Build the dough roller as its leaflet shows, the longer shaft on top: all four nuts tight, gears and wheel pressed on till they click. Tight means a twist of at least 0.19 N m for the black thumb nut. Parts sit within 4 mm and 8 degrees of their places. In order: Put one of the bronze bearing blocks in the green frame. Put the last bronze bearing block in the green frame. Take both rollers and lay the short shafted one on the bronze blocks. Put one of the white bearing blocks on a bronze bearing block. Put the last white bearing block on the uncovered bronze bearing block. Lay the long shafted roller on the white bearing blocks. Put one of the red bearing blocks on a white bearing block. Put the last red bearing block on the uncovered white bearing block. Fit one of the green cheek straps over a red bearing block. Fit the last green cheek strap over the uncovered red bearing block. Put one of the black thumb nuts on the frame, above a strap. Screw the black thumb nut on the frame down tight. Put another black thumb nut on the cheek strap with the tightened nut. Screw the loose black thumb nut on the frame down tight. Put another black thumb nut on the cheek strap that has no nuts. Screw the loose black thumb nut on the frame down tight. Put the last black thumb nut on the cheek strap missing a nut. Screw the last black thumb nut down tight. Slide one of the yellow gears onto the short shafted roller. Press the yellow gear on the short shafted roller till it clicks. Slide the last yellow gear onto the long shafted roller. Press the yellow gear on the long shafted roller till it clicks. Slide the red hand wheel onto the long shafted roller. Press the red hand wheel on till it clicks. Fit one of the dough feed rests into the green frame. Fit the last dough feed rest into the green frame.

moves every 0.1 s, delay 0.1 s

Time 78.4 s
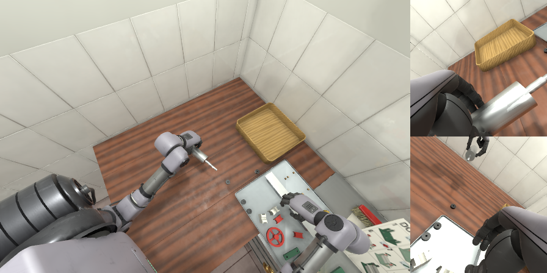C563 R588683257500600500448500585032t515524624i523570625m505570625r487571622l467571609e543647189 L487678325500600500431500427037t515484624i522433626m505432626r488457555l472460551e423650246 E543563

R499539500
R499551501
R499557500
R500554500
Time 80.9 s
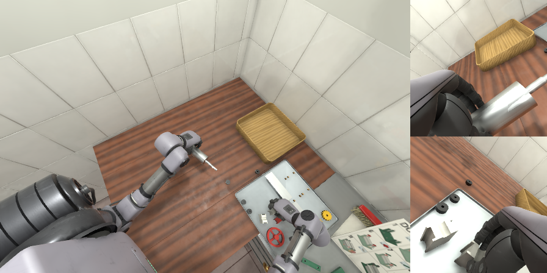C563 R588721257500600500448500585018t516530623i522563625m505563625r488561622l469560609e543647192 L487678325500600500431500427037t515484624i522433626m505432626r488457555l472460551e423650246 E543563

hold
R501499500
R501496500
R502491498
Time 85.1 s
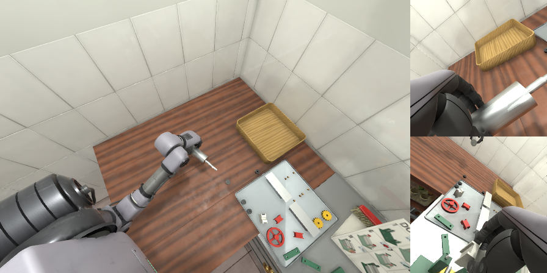C563 R640683186500600500459500591018t515531624i522563625m505563625r487575622l466577609e580617138 L487678325500600500431500427037t515484624i522433626m505432626r488457555l472460551e423650246 E543563

R500500500
hold
hold
R499503500
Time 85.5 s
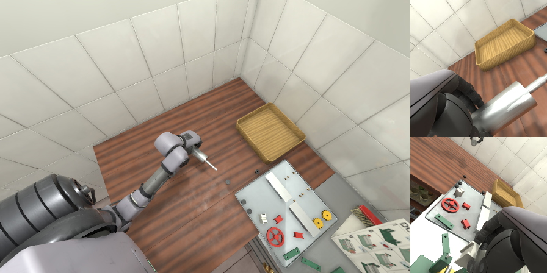C563 R640683186500600500459500591018t515531624i522563625m505563625r487575622l466577609e580617138 L487678325500600500431500427037t515484624i522432626m505433626r488457555l472460551e423650246 E543563

R498508500501500500500
R497515500502499500500
R498519500
R499517501
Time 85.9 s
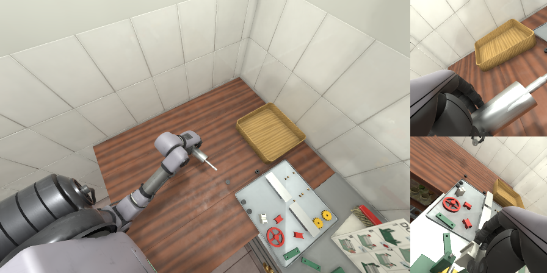C563 R639688186500600502458498591018t515531624i522563625m505563625r487575622l466577609e579618139 L487678325500600500431500427037t515484624i522432626m505433626r488457555l472460551e423650246 E543563

R499515501
R500514500
R500517500
R500523501
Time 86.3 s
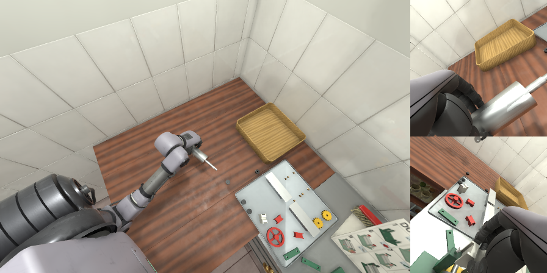C563 R639695186500600502458498591018t515531624i522563625m505563625r487576622l466577609e579622144 L487678325500600500431500427037t515484624i522432626m505433626r488457555l472460551e423650246 E543563

R500526501
R500525500
R500521500
R500514500
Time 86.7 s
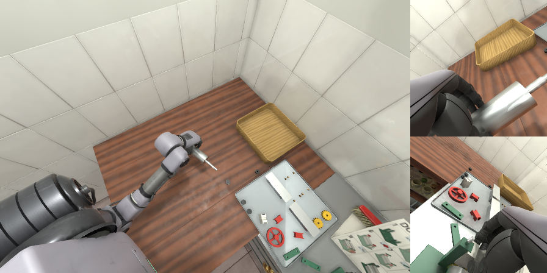C563 R639705186500600502458498591018t515531624i522563625m505563625r487576622l466577609e580624153 L487678325500600500431500427037t515484624i522432626m505433626r488457555l472460551e423650246 E543563

R499508501
hold
hold
R500501500
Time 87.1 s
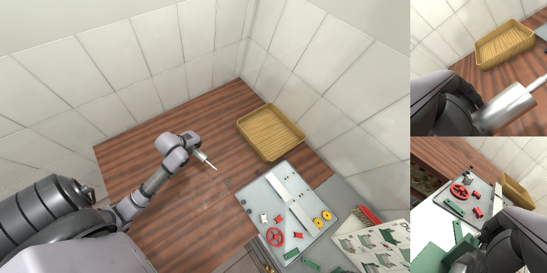C563 R639708186500600502458498591018t515531624i522563625m505563625r487576622l466577609e581625157 L487678325500600500431500427037t515484624i522432626m505433626r488457555l472460551e423650246 E543563

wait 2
Rt503519494i499489497m500493498
Rt501507498i500496499m500498499
Rt500499500i500501500m500501500
Rr500501500l500501500
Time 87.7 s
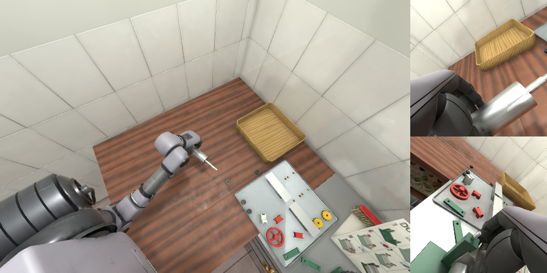C563 R639708186500600502458498591019t515530624i522564626m505564626r487576622l466577609e581625158 L487678325500600500431500427037t515484624i522432626m505433626r488457555l472460551e423650246 E543563

Ri500501500m500501500r500502500l500502500
Rt500499500i500501500m500501500r500502500
Rt500498500i500503500m500503500r500504500l499504500
Rt500495500i501505500m500505500r500504500
Rt501495500r500502500l500502500
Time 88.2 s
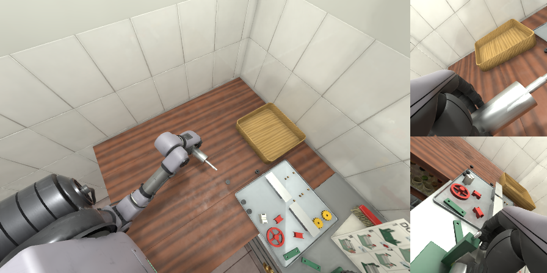C563 R639708186500600502458498591025t514527624i522567626m505567626r486579622l465580609e581625158 L487678325500600500431500427037t515484624i522432626m505433626r488457555l472460551e423650246 E543563

Rt501497501l500499500
Rr500498500l500498500
Rr500497500l501497500
R500499500r500497500l501497500
R500495500r500497500l501497500
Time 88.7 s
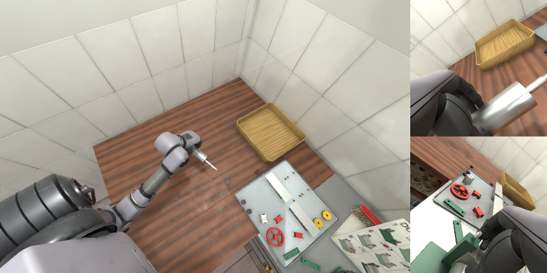C563 R639708186500600502458498591032t515523625i523570626m505570626r486578622l465579609e581625158 L487678325500600500431500427037t515484624i522432626m505433626r488457555l472460551e423650246 E543563

R500488500r500497500l501497500
R500476500r500497500
R497466501501498500500r500497500l501497500
R488462503501493500500r500497500
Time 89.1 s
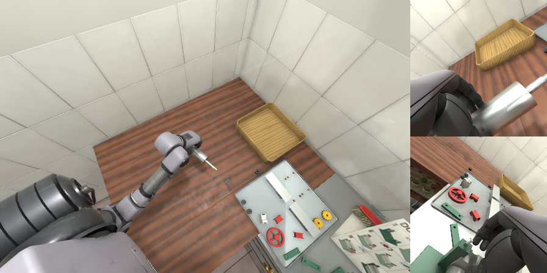C563 R639701186500600502458499591032t515523625i523570626m505570626r487575622l466575609e579624151 L487678325500600500431500427037t515484624i522432626m505433626r488457555l472460551e423650246 E543563

R477464505500486500500r500497500l501497500
R463474507499478500500r500497500l501497500
R452482509499473501500
R449488510499471501500
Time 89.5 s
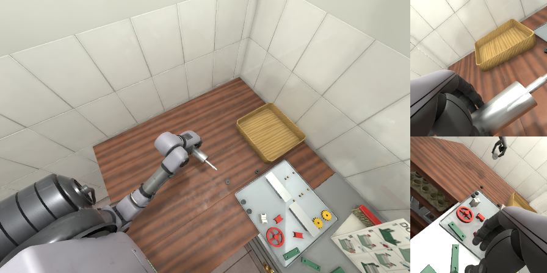C563 R626687188501600501436500577032t515523625i523570626m505570626r487571622l467572609e576620137 L487678325500600500431500427037t515484624i522432626m505433626r488457555l472460551e423650246 E543563

R453491509500472501500
R464493508500478501500
R477496505500486501500
R489498503500493500500
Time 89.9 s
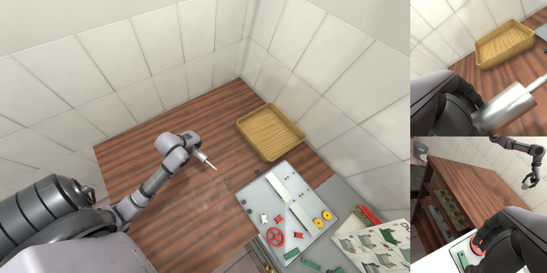C563 R608683192500600500413500550032t515523625i523570626m505570626r487570622l467571609e571622132 L487678325500600500431500427037t515484624i522432626m505433626r488457555l472460551e423650246 E543563

hold
hold
R500500501500500501500
hold
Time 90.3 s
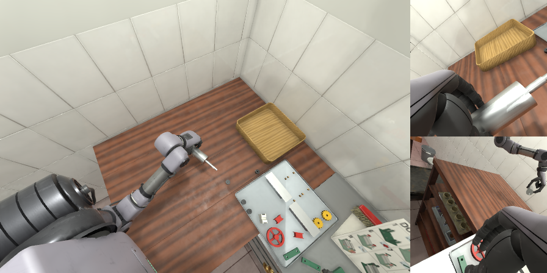C563 R607683192500600500411500547032t515523625i523570626m505570626r487570622l467571609e570623133 L487678325500600500431500427037t515484624i522432626m505433626r488457555l472460551e423650246 E543563

hold
hold
B498501508
B494503521
B489506536
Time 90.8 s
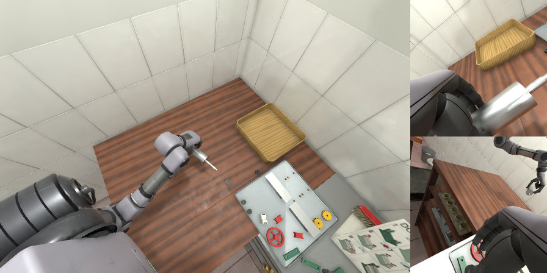C563 R607683193500600500411500546032t515523625i523570626m505570626r487570622l467571609e570623133 L487678325500600500432500427037t515484624i522432626m505432626r488457555l472460551e423650245 E543563

B484508549
B481510560
B479510567
B477511572
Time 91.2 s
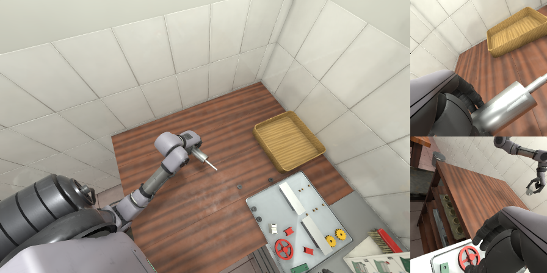C563 R602683195500600500410500544032t515523625i523570626m505570626r487570622l467571609e567623135 L479678324500600500434500425037t515484624i522432626m505433626r488457555l472460551e417650243 E543563

B477511573
B478511571
B480510565
B483509556
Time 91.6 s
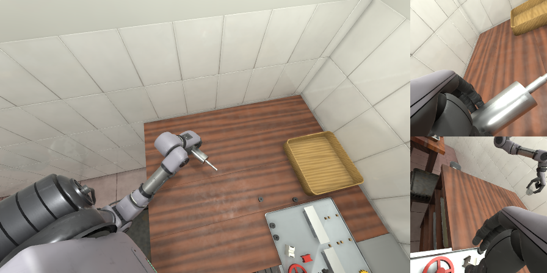C563 R605686192500600500410500544032t515523625i523570626m505570626r487570622l467571609e570627131 L482681321500600500434500425037t515484624i522432626m505433626r488457555l472460551e420653239 E543563

B486507545
B490505532
B495503517
hold
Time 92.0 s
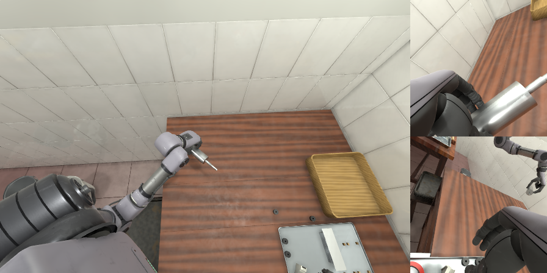C563 R609685196500600500411500545032t515523625i523570626m505570626r487570622l467571609e573625136 L487680326500600500433500426037t515484624i522432626m505433626r488457555l472460551e424652246 E543563

hold
hold
hold
hold
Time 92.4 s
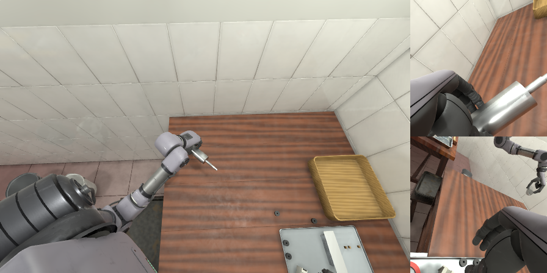C562 R609682192500600500412500547032t515523625i523570626m505570626r487570622l467571609e572622133 L490677326500600500431500427037t515484624i522432626m505433626r488457555l472460551e426649247 E543563

R500510501
R500523501
R500539502
R501551503500499500500
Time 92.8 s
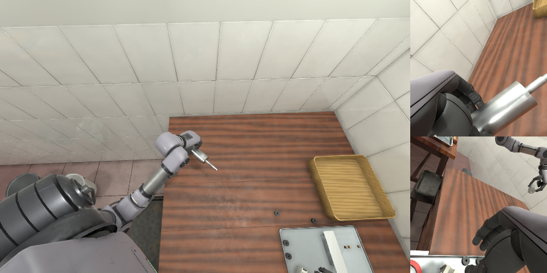C562 R609689192500600500412500547032t515523625i523570626m505570626r487570622l467571609e570626136 L490677326500600500431500427037t515484624i522432626m505433626r488457555l472460551e426649247 E543563

R500557503
R499556503500499499500
R500546502
R500532501
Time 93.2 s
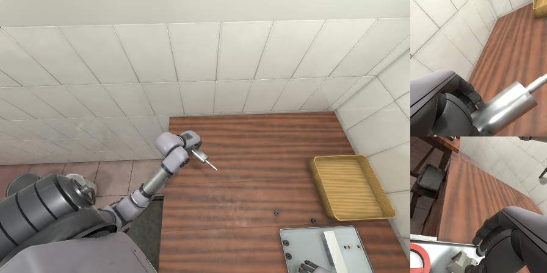C562 R609713193499600501411499546032t515523625i523570626m505570626r487570622l467571609e565636152 L490677326500600500431500427037t515484624i522432626m505433626r488457555l472460551e426649246 E543563

R501519501
R500511500
R501505501
hold
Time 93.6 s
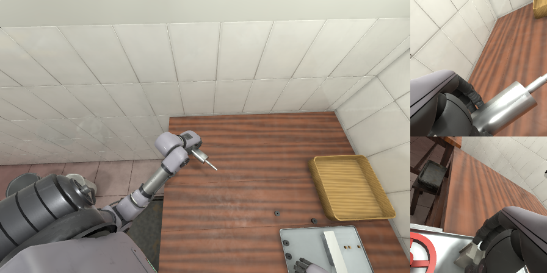C562 R609720193500600500411500546032t515523625i523570626m505570626r487570622l467571609e566638159 L490677326500600500431500427037t515484624i522432626m505433626r488457555l472460551e426649247 E543563

hold
hold
Rt500503500i500497500m500497500r500498500l500498500
Rt500507500i499494500m500494500r500495500l501495500
Rr500495500
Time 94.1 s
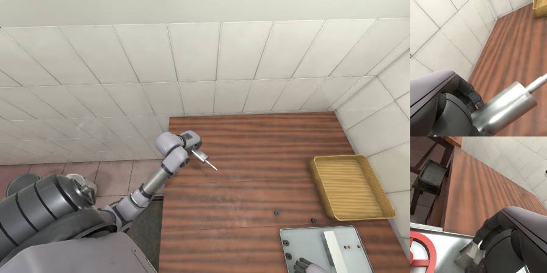C562 R609720193500600500411500546029t515525625i522569626m505569626r487569622l467570609e566638160 L490677326500600500431500427037t515484624i522432626m505433626r488457555l472460551e426649247 E543563

Rt500507500i499494500m500494500r500495500l501495500
Rt500504499i499494499m500494499r500495500l501496500
Rt500507498i500496499m500498499r501493500l501494500
Rt501519494i499492497m500496498l501495500
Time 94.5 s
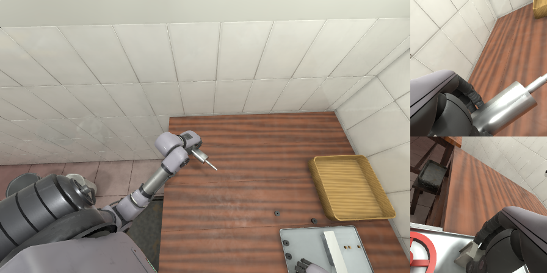C562 R609720193500600500411500546020t515528625i522564626m505564626r488563622l468564609e566638160 L490677326500600500431500427037t515484624i522432626m505433626r488457555l472460551e426649247 E543563

Rt503529489i499488496m500494497r500497500
Rt503530488i499486495m500493497r500495498
Ri499484494m500491496r500494498l500499500
hold
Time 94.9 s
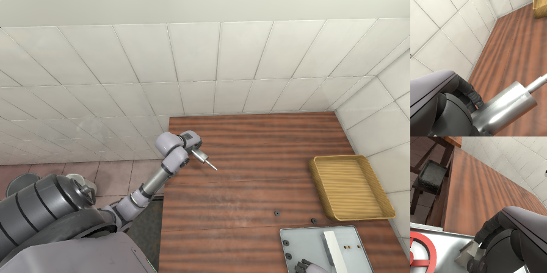C562 R609720193500600500411500546018t515532624i522564626m505564626r488561622l469560609e566638160 L490677326500600500431500427037t515484624i522432626m505433626r488457555l472460551e426649247 E543563

hold
R500499500
R501494501
R503488501500501500500
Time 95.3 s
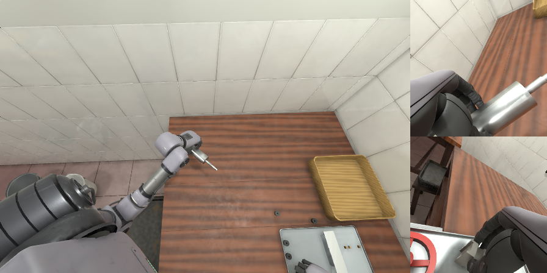C562 R609720193500600500411500546018t515532624i522564625m505564625r488558622l469559609e566638160 L490677326500600500431500427037t515484624i522432626m505433626r488457555l472460551e426649247 E543563

R509476503500505500500
R516464505500510500500
R523454507500515500500
R527449508500518500500
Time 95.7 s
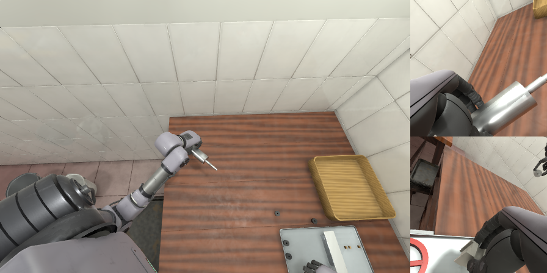C562 R614708195500600500416500555017t515532624i522564625m505564625r488558622l469559609e567636154 L490677326500600500431500427037t515484624i522432626m505433626r488457555l472460551e426649247 E543563

R529448509500518500500
R527452508501516501500
R520463507501513501500
R513476505500509500500
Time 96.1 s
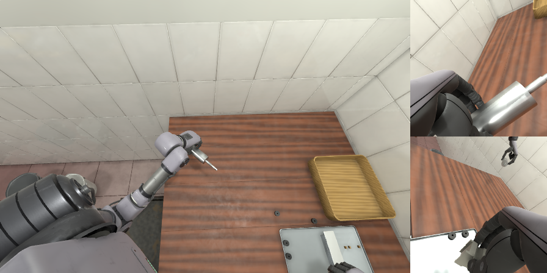C562 R626687198500600500432500574018t514532624i522564625m505565626r488556621l469559609e575626145 L490677326500600500431500427037t515484624i522432626m505433626r488457555l472460551e426649247 E543563

R506489503i499483494m500489496r500501500
hold
hold
R500500500
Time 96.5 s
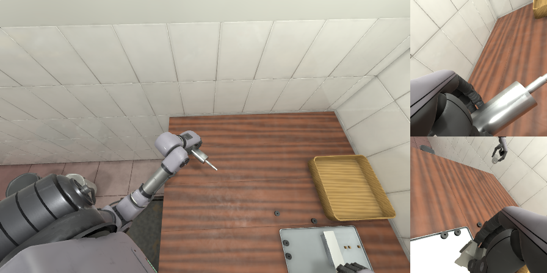C562 R628682199500600500437500577017t514532624i522564625m505565626r488556621l469559609e578623143 L490677326500600500431500427037t515484624i522432626m505433626r488457555l472460551e426649247 E543563

B500500499
Rt505527489 B502497494
B505492484
B508486472
B512480461
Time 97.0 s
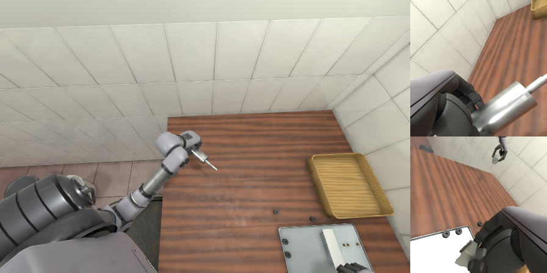C563 R629685200500600500436500577018t514532624i522564625m505565626r488556621l469559609e579626144 L490680326500600500432500427037t515484624i522432626m505433626r488457555l472460551e427652247 E543563

B514475451
B516471442
B518467435
B520464429
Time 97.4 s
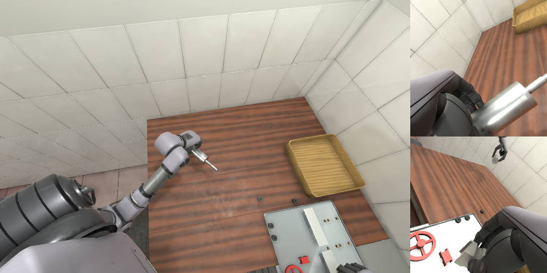C563 R626685194500600500438500579018t514532624i522564625m505565626r488556621l469559609e574625139 L490679324500600500430500429037t515484624i522432626m505433626r488457555l472460551e425652246 E543563

B521463425
B521462423
B521461423
Rt506527489r500501501 B521460422
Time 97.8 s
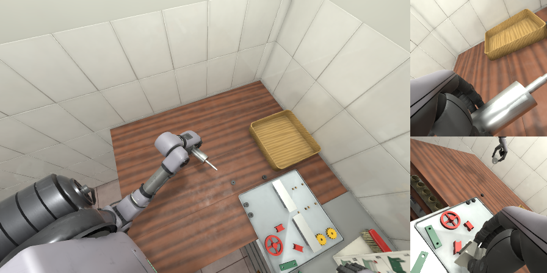C563 R629690198500600500439500579018t514532624i522564625m505565626r488556621l469559609e577630143 L494685329500600500429500429037t515484624i522432626m505433626r488457555l472460551e428657251 E543563

B520462426
B518466432
B517469437
B515473445
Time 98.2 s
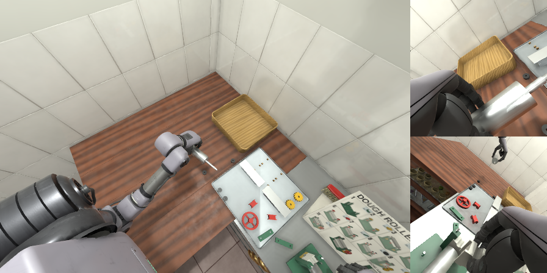C562 R626684195500600500439500579017t516532624i522564625m505564626r488557622l469559609e573625140 L492679326499600500429500430037t515484624i522432626m505433626r488457555l472460551e425652248 E543563

Rt504527489r500498499 B513477454
B511482463
B508488475
B504494488
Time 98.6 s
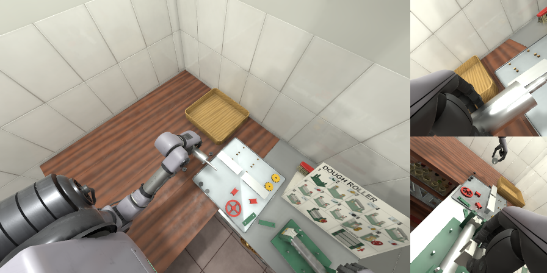C563 R626686194500600500438500579017t516532624i522564625m505564626r488556621l469559609e574627139 L490681324500600500430500429037t515484624i522432626m505433626r488457555l472460551e425653247 E543563

Lt505449478m500526486
hold
hold
hold
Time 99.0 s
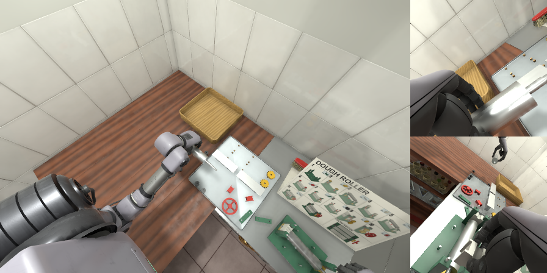C563 R626686199500600500436500577017t516532624i522564625m505564626r488556621l469559609e576627142 L487681324500600500432500427037t514484624i522433626m505432626r488457555l472460551e424654245 E543563

hold
Ri499486496r499505499l498508501
Rl498509501
Rt503527489r499505499l498508501
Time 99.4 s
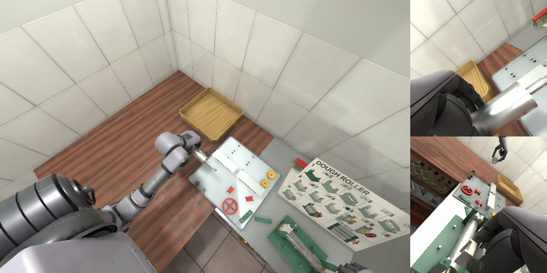C563 R626686199500600500436500577017t516532624i522565626m505564626r488557620l469563610e577627142 L487681324500600500432500427037t514484624i522433626m505432626r488457555l472460551e424654245 E543563

Rt503526490i499485495r499506500l498507500
Rr499507500l499507500
Rr499508501l499506499
Rr499508501l499506499 Lt508449478
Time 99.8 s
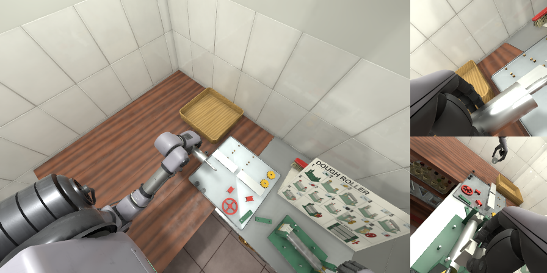C563 R626686199500600500436500577017t516532624i522565626m505564626r488565620l467573610e576627142 L487681324500600500432500427037t514484624i522433626m505432626r488457555l472460551e424654245 E543563

hold
hold
hold
hold
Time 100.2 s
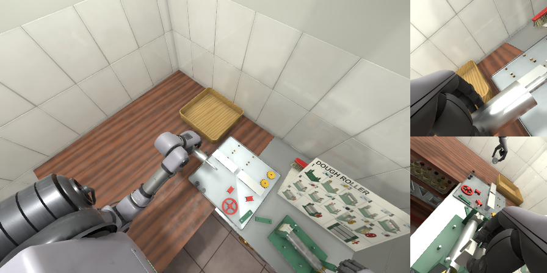C563 R626686199500600500436500577017t516532624i522565626m505564626r487572621l466577609e576627142 L487681324500600500432500427037t516484624i522432626m505433626r488457555l472460551e424654245 E543563

R499500501
hold
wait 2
R502501500500499502500
R503503500500498503500
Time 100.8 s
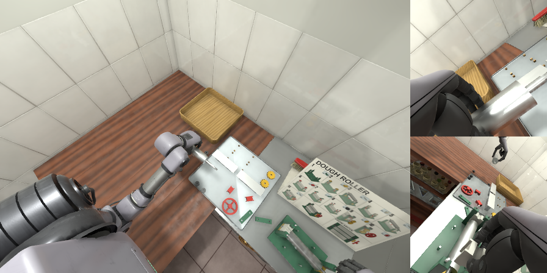C563 R626686199500600500436500577017t516532624i522565626m505564626r487572621l466577609e576627142 L487681324500600500432500427037t516484624i522432626m505433626r488457555l472460551e424654245 E543563

R504508500500497504500
R504514499499497505500
R503516500499498504500
R501516500500498502500
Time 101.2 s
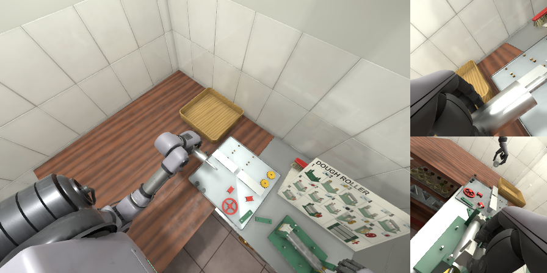C563 R627690199494600499433497574017t516532624i522565626m505564626r487572621l466577609e578629150 L487681324500600500432500427037t516484624i522432626m505433626r488457555l472460551e424654245 E543563

R500514500500499501500 Lt505448478m500525486
R500512500
R500514501
R500518501
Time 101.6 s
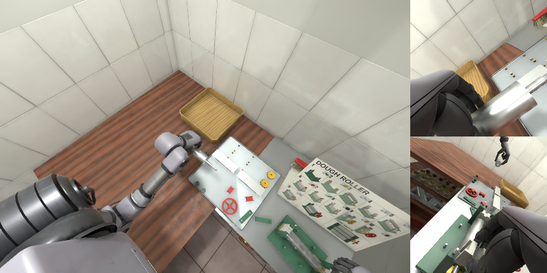C563 R628696198491600499432495573017t516532624i522565626m505564626r487572621l466577609e579631156 L487681324500600500432500427037t515484624i522433626m505433626r488457555l472460551e424654245 E543563

R500523501
R500525501
R500523501
R500518501
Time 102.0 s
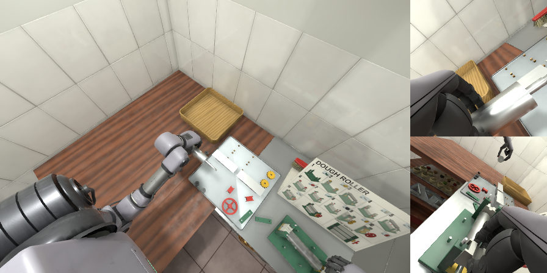C563 R628706198491600499432495573018t516532624i522565626m505564626r487572621l466577609e579632163 L487681324500600500432500427037t514484624i522433626m505433626r488457555l472460551e424654245 E543563

R500513501
R500507501
hold
hold
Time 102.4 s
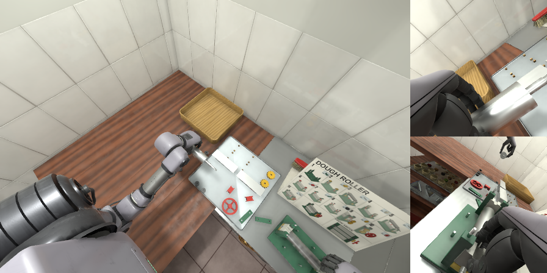C563 R628712198491600499432495573018t516532624i522565626m505564626r487572621l466577609e580631169 L487681324500600500432500427037t514484624i522433626m505432626r488457555l472460551e424654245 E543563

hold
Rt501514496i499493498m500495498r500503500 L504499508500496500500
Rt500501500i500499500m500499500r500500499 L510501517500492500500
R500500501t500499500i500501500m500501500r500501500l500501500 L518502528500486500500
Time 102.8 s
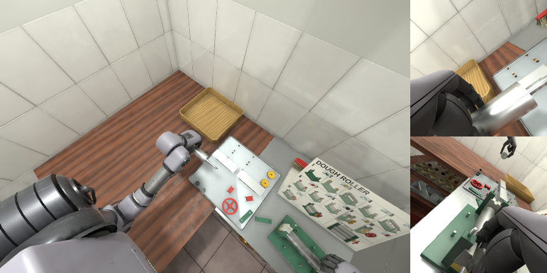C563 R628712198492600499432495573018t516531624i522565626m505564626r487573621l466577609e580631169 L488682327500600500435500424037t514484624i522433626m505433626r488457555l472460551e425654245 E543563

R500499501i500501500 L524504538500481500500
R500495501t500500499i500501500m500501500l500502500 L529506545501477500500
R500488501i500501500m500501500r500501500l500502500 L530507548501475501500
R500475500500501500500t500496500i500505500m500505500r500505500l499505500 L529507546500476501500
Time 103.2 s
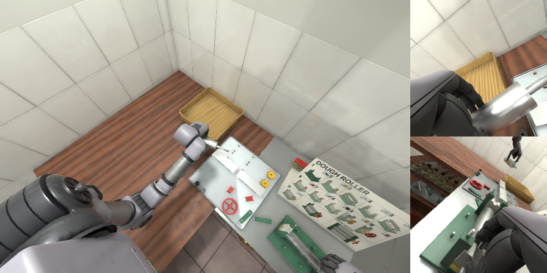C563 R628710199492600499432495573022t516529625i522566626m505566626r487573621l465579609e580632167 L499686343500600499460500408037t514484624i522433626m505432626r488457555l472460551e442655254 E543563

R499463501500503500500t500494500r500506501 L527506543501478500500
R494461505500508499500t499495500i500503499r500504501l500502500 L521503532501483500500
R487465510500515499500r500501501l500499500 L514501521501488500500
R479476515500524500500r500499500l500498500 L506499511
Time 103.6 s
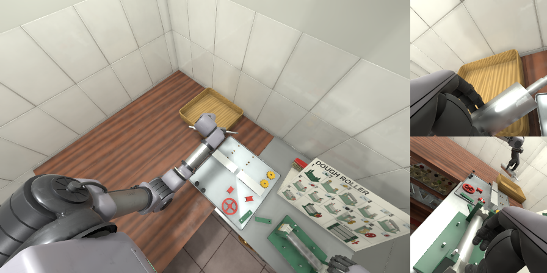C563 R626695200494600499439497579032t516524624i523571625m505570626r486579621l464583609e577632153 L509689359500600499487499401037t514484624i522433626m505432626r488457555l472460551e459651267 E543563

R474485519499531500500r500498500l501497500 Lt508449478
R472490521500534499500r500497500
R472491522500534498500i500499500r500497500l501497500
R477493519501527499500r500497500l501497500
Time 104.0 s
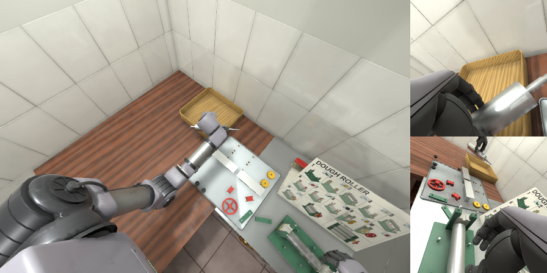C563 R615689208495600499479500598032t515524624i523571625m505571626r487576622l465579609e568629133 L510689360500600500490500400037t516484624i522432626m505433625r488457555l472460551e461650269 E543563

R482494516501521499500r500497500
R486495512500518499500r500497500l501497500
R486496512500518499500r500497500
R486496512500518499500r500497500l501497500
